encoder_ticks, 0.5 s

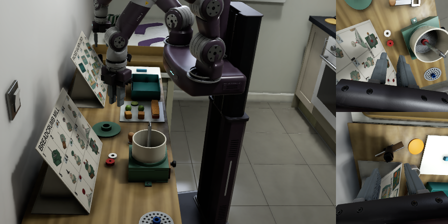R joints 53 55 8 70 0 46 -146, 371 -594 162, 0 0 -100, -100 -6 0, 49. L joints 10 9 30 104 0 37 36, 396 247 251, -1 0 -100, -71 70 1, 23. Torso joints 832. Base. Camera 545 1416 869, -24 -84 -48, -97 24 7
2647,2671,2142,2848,2051,2577,384,49,2162,2151,2393,3235,2047,2465,2453,23,832,0,0,2048

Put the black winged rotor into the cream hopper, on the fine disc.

2648,2736,2140,2795,2051,2562,383,49,2163,2150,2393,3236,2047,2464,2453,23,832,0,0,2048
